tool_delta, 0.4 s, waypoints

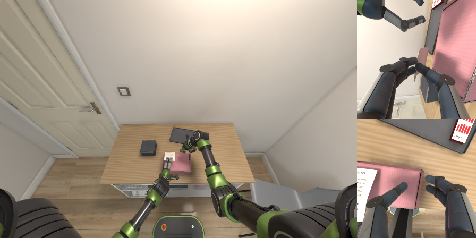R 73 878 460, 2 98 17, 97 -6 22, 36, tips 0 -27 145, 12 26 147, -12 26 147. L -63 866 379, 15 17 97, -1 98 -18, 0, tips 0 6 143, 12 -6 146, -12 -7 146. Base. Camera 1032, 0 74 67, 100 0 0

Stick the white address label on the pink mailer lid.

R500500500500500500501t500500500i500499500m500500500 L551498504500501500500t500490496i500514493m500511495 B500500500
